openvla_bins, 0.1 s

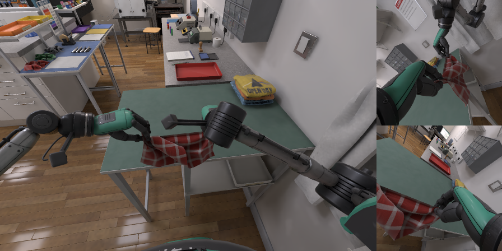R 58 20 481, 2 56 83, 7 -83 55, 0, tips 17 43 123, 22 57 126, 4 55 125, -13 50 122, -27 51 110. L -135 39 460, 43 48 76, -82 57 11, 0, tips 16 -48 121, 22 -57 126, 4 -55 125, -13 -51 122, -27 -52 109. Base. Head -8 45. Camera 1423, 0 -69 -72

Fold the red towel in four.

128 128 128 128 128 128 0 128 128 128 128 128 128 128 128 128 128 128 128 128 128 128 128 128 128 128 128 128 0 128 128 128 128 128 128 128 128 128 128 128 128 128 128 128 128 128 128 128 128
